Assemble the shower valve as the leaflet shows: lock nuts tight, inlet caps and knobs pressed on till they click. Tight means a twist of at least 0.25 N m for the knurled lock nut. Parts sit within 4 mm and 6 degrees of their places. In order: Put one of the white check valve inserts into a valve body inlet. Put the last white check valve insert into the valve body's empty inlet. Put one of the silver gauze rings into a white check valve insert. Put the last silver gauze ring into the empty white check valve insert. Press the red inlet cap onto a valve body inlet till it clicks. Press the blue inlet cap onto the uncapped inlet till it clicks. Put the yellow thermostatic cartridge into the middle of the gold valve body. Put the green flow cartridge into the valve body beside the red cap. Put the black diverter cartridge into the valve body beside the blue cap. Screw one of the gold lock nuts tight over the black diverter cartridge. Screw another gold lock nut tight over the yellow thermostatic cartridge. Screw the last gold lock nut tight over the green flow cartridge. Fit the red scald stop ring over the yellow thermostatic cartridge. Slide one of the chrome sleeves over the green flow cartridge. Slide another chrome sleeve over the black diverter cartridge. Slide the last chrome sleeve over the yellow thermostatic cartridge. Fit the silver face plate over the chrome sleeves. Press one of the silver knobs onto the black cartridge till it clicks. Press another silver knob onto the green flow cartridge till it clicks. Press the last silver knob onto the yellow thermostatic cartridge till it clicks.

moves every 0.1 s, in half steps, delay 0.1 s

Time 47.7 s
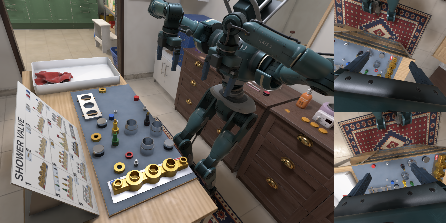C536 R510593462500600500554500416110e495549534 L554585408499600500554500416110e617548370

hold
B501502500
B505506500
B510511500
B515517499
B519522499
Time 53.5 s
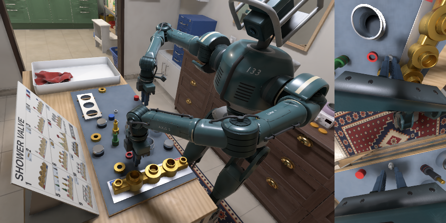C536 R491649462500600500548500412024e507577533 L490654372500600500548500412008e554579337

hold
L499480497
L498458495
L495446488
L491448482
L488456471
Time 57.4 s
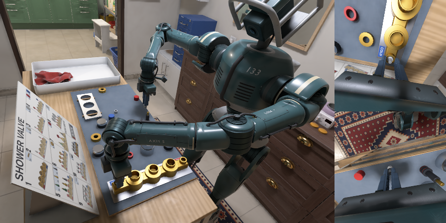C536 R492648461500600500548500412007e507577532 L478646345500600500548500412024e552580340

R507416474 L504478500
R513438453e463480463 L513460497
R521468428 L532450494
R529492409e430478413 L556454493
R539506403 L580470489500498500500e563466422
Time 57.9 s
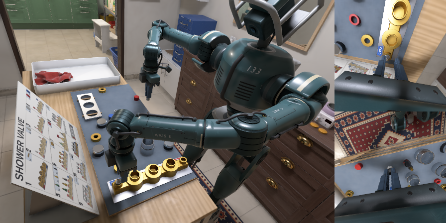C536 R496632446500600500548500412007e496572521 L485637344499600499548500412024e558573330

R543506403500500500500 L595480486e577468420
R549506404 L604486486503498499500e583474426
R551508405500500500500 L604492486
R553508406 L604494486501498498500
R553508406 L606492487501496498500
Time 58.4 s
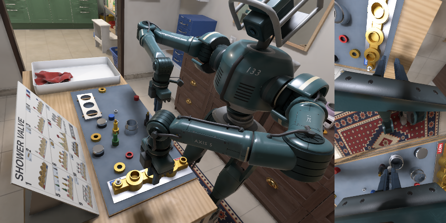C536 R507634423500600501548501412007e485570496 L508633340499600500549500413024e576567314

R553508406 L606492487
R553506406e499500378 L605492484
R553506406e509498381 L605494484501498498500
R551508405e518504386 L604492486
R550508407e526506392 L604494486499498497500
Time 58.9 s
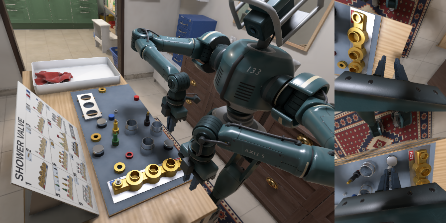C536 R522636398500600501548500412007e482570463 L535631336498600500551501414024e600566303

R549508408 L604492486499498497500
R547514416499500502500 L601492487501498498500
R540520431 L594492488501498498500
R526524455 L575494489501498498500
R509522478 L553498493
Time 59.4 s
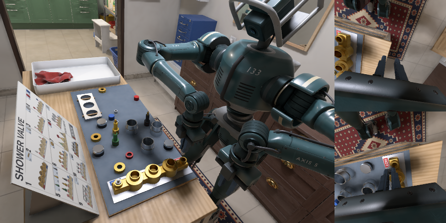C536 R534640375500600501548501412007e492574435 L563629332499600500553500415024e632569301

R502514492 L526500498
L510500498
hold
hold
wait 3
R500504500
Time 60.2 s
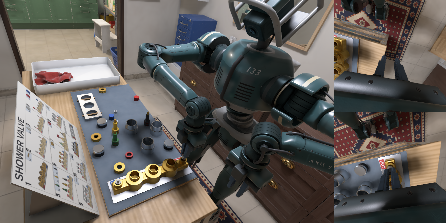C536 R534642374500600500548500412007e492575434 L567629332500600500553500415024e636570302

R499508497
R499514497
R500514500
R500510500
R500504500
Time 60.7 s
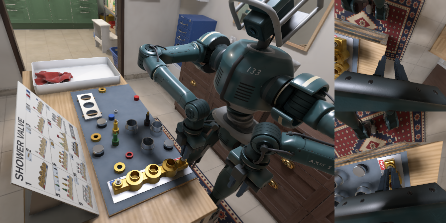C536 R534644374500600500548500412007e493576434 L567629332500600500553500415024e636570302

hold
hold
R500510500
R500520500
R500518500
R500506500500500500516
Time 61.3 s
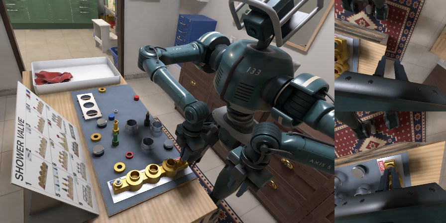C536 R534647374500600500548500412007e493578434 L567629332500600500553500415024e636570302

R500500500
R500498500
hold
R498494499
R496476503
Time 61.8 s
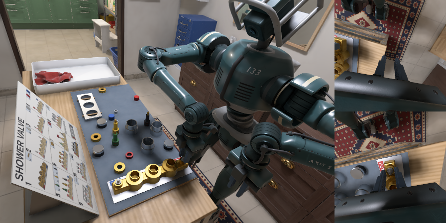C536 R534647374500600500548500412023e493577434 L567629332500600500553500415024e636570302

R491454509
R476444524
R459450540499500502508
R442470556
R429490569498500504500
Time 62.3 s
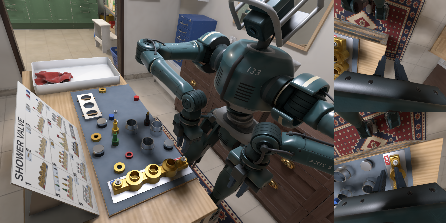C536 R529637379499600500548500412026e489572441 L567629332500600500553500415024e636570302

R421502574
R420506576499500502500
R421506574499500502500
R420506576498500504500e491498605
R420508576498500504500e499496603
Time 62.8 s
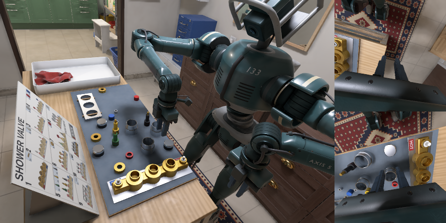C536 R509636398497600498548499412031e482571467 L567629332500600500553500415024e636570302

R421508574498500504500
R421506574 L500500500
R420506576500500504500
R420508576
R421506574498500504500
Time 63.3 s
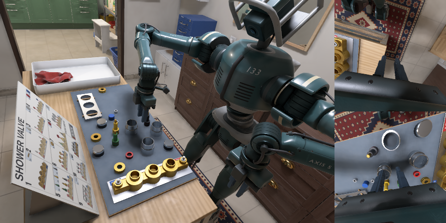C536 R486638421494600496548500412031e485572499 L567629332500600500553500415024e636570302

R420506573498500504500
R419506575498500504500e529500562
R420508576498500504500
R422512573498500504500
R434528563
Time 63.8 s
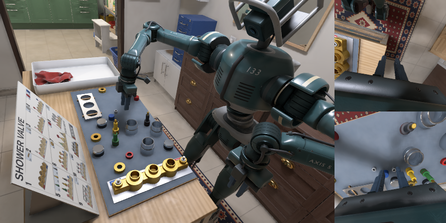C536 R467640439491599495548499412031e491573513 L567629332500600500553500415024e636570302

R449540548498500504500
R470538527
R487530511
R496518503
R500506500
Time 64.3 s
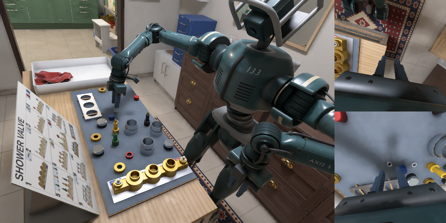C536 R456649450490599494548499412031e494576518 L567629332500600500553500415024e636570302

hold
hold
hold
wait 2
R502516501
R504532500
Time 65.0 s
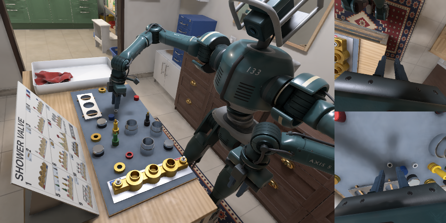C536 R456649450489599494548500412031e494576518 L567629332500600500553500415024e636570302

R504540502
R500536500
R500526500
R501516498500500500478
R500510500
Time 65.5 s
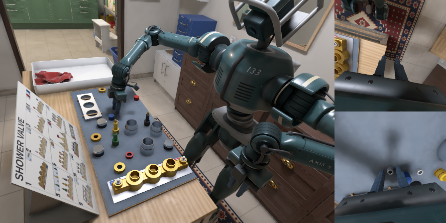C536 R456658450490599494548500412026e493579516 L567629332500600500553500415024e636570302

hold
R500502500
hold
hold
R500476500500500500493
R500450500500498500500
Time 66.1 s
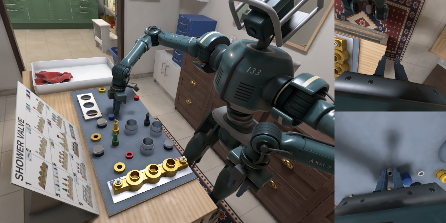C536 R456659450490599494548500412015e493579516 L567629332500600500553500415024e636570302

R501422498500494500500e505474512
R505408491500492500500e504472505
R507412472500492500500e496474494
R511432452500492500500
R515458427503492499500
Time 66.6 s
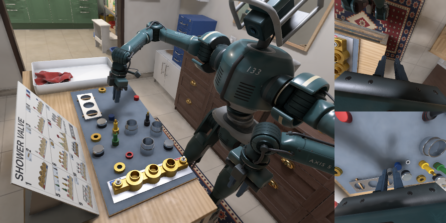C536 R457638446489599493553500415015e494574518 L567629332500600500553500415024e636570302

R518480408503492499500
R522494396500492500500
R523502395500492500500
R523504395500492500500e471492407
R523502395497492501500e478494408
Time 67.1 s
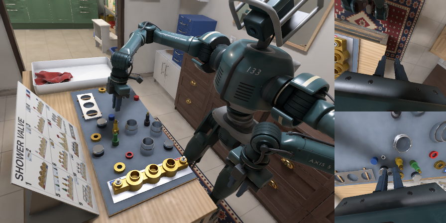C536 R462634421490599494559501419015e485571499 L567629332500600500553500415024e636570302

R523500395497492501500e484498409
R523502395499492502500e489500402
R523504395500490500500e497502402
R523502395500490500500e504502401
R523500395499492502500
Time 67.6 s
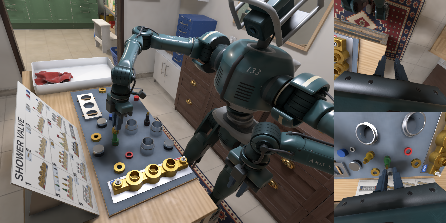C536 R468635392491599493565500424015e481570473 L567629332500600500553500415024e636570302

R523502395497492501500
R523502395497492501500
R523502395500492500500
R523502395499490502500
R522506396499490502500
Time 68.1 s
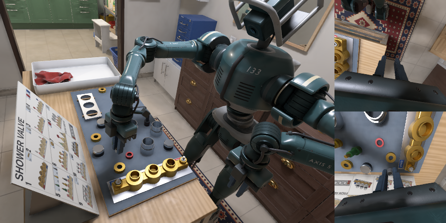C536 R474635364492599492571500429015e487572445 L567629332500600500553500415024e636570302

R518514408499492502500
R513522426499494502500
R508526454
R503524481
R497514496
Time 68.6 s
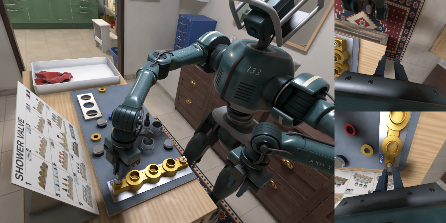C536 R479640345492599492575500433015e502577422 L567629332500600500553500415024e636570302

hold
hold
L500500500
hold
hold
R500500500
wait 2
R499506502
R498510504
